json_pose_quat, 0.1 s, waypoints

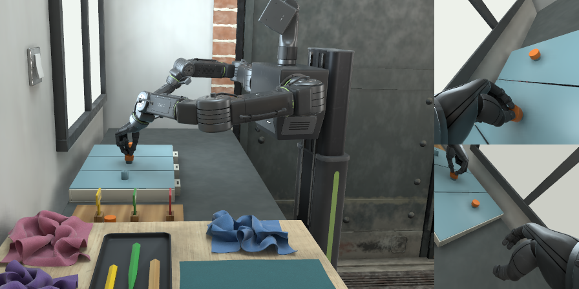R 409 -399 153, 0 1 -100, 99 10 0, 39, tips 13 13 104, 20 65 105, 6 66 105, -9 34 55, -18 33 50. L 568 -61 82, 1 0 -100, -72 70 0, 2, tips 13 -32 104, 20 -45 105, 5 -46 105, -8 -33 56, -18 -33 50. Base. Camera 695 1467 501, -26 -93 -25, -96 26 3
{"right": {"position": [0.409, -0.399, 0.153], "rotation": [0.000, -0.670, -0.742, -0.003], "gripper": 0.039, "thumb": [0.013, 0.013, 0.104], "index": [0.020, 0.065, 0.105], "middle": [0.006, 0.066, 0.105], "ring": [-0.009, 0.034, 0.055], "little": [-0.018, 0.033, 0.050]}, "left": {"position": [0.568, -0.061, 0.082], "rotation": [0.003, -0.389, 0.921, 0.000], "gripper": 0.002, "thumb": [0.013, -0.032, 0.104], "index": [0.020, -0.045, 0.105], "middle": [0.005, -0.046, 0.105], "ring": [-0.008, -0.033, 0.056], "little": [-0.018, -0.033, 0.050]}, "base": [0.000, 0.000, 0.000]}

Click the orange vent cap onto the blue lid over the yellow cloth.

{"right": {"position": [0.410, -0.399, 0.152], "rotation": [0.000, -0.667, -0.745, -0.001], "index": [0.020, 0.064, 0.105], "little": [-0.018, 0.033, 0.049]}, "left": {"position": [0.569, -0.061, 0.083], "rotation": [0.002, -0.389, 0.921, 0.003], "index": [0.020, -0.048, 0.107], "middle": [0.005, -0.048, 0.107], "ring": [-0.008, -0.033, 0.055], "little": [-0.017, -0.033, 0.050]}}
